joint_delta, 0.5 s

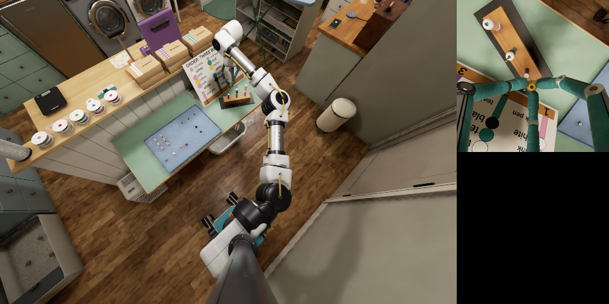R joints 108 51 -83 58 88 -107 -84, 672 -542 200, 0 1 -100, -2 100 1, 12, tips 0 -15 199, 11 6 199, -8 5 198. Torso joints 254. Base. Camera 129 -47 951, 27 -23 -93, -66 -75 0

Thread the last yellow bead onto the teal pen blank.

R503474496379466510400488t500504498i496495498m502498500 B500500500
